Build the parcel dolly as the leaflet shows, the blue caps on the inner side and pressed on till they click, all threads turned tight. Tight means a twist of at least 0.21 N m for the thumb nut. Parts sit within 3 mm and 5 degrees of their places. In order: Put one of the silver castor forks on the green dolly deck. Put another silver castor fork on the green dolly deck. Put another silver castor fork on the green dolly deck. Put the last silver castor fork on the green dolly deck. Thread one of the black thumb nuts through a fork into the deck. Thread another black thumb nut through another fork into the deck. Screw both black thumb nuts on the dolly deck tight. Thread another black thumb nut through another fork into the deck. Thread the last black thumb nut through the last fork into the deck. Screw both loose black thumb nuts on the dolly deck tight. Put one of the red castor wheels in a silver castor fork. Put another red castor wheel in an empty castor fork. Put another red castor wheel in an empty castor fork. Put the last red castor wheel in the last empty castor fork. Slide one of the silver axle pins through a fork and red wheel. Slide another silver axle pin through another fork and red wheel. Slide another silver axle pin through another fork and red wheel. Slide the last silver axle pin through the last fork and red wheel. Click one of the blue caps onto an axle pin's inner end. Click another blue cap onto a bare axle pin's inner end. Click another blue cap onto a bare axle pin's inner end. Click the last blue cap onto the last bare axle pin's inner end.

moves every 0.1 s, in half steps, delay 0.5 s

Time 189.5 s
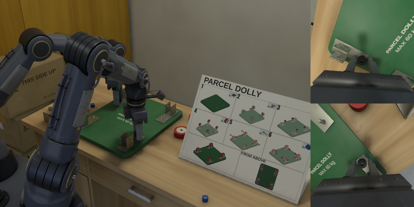C530 R482694524500600500537500407034e456590465 L459693587500600500486500401034e399612542

R498498499500524500500e489498507 L498500496500524500500
R498498499500548500500 L498500496498550499500
R498498499500576500500 L498500496498578499500
R498498499500598500500 L497500497500600500500
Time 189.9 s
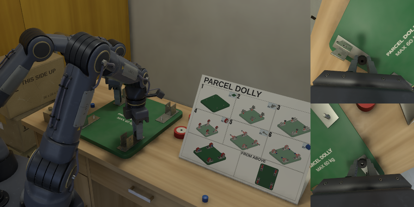C530 R482694524500600500539500408026e456590465 L459693587500600500488500401025e399612542

R498498499500610500500 L497500497500610500500
R498498499500610500500e475496518 L497500497500610500500
R498498499500608500500 L498498499498608499500
R497498497500608500500 L500498497498610499500
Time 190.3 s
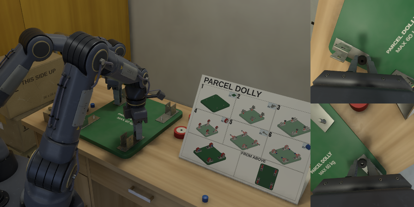C530 R482694524500600500517500401026e454590467 L459694587500600500466500406025e398612543

R497498497500608500500 L500498497500608500500
R497498497498610499500 L500498497500610500500
R497498497498610499500e467500528 L500498497500610500500
R497498497500606500500 L500498497500608500500
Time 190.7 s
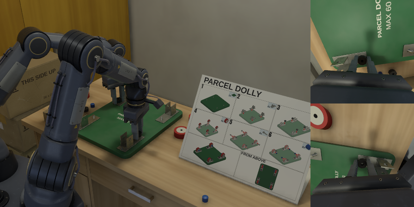C530 R482694524500600500443500418026e449589470 L459694587500600500410500456025e395612548

R497498497500610500500 L500498497498610499500
R497498497500608500500e464504532 L500498497498608499500
R497498497500608500500 L500498497500608500500
R497498497500610500500 L500498497500612500500e487514528
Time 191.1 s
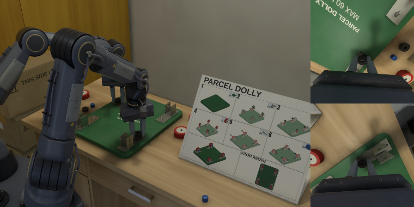C530 R482694524500600500402500480026e444589473 L459694587500600500405500531025e392612552

R497498497500610500500 L501498496498612499500
R497498497500610500500 L501498496498610499500
R497498497500610500500e455518543 L501498496498610499500
R497498497500608500500 L501498496498608499500
